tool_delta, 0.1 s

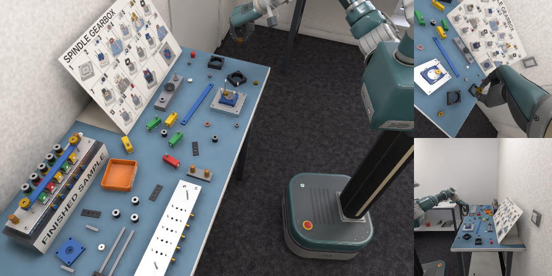R 117 692 975, 3 97 23, -100 1 9, 3, tips 15 34 124, 15 61 125, 7 43 69, -10 41 61, -22 40 55. Base. Camera 915, 0 79 61, 100 0 0

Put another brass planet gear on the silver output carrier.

R558509524493501467497t500504499i501494498m500501499r500499500l501500499 B500500500
